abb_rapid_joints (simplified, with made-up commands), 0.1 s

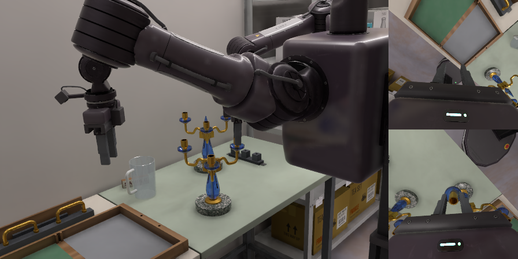R joints 115 32 -116 107 -69 16 117, 463 -120 212, 0 4 -100, -72 70 3, 30. L joints 150 59 -144 108 -84 27 -16, 436 358 311, 0 -1 -100, 61 -79 0, 35. Torso joints 712. Base. Camera -337 789 638, 71 -64 -30, -68 -73 -6
T_ROB_R: MoveAbsJ [114.7,32.4,-116.4,106.9,-69.5,16.4,117.3], v10, fine, tool0;
T_ROB_R: g_MoveTo 30.4;
T_ROB_L: MoveAbsJ [150.4,58.9,-143.6,107.7,-83.7,26.6,-15.6], v10, fine, tool0;
T_ROB_L: g_MoveTo 35.4;
Set_torso [712.2];
Set_base [0.0,0.0,0.0];

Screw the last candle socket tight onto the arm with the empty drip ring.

T_ROB_R: MoveAbsJ [116.7,31.5,-119.2,107.4,-67.0,17.5,93.2], v150, fine, tool0;
T_ROB_L: MoveAbsJ [150.4,58.9,-143.7,107.7,-83.6,26.5,-15.6], v10, fine, tool0;
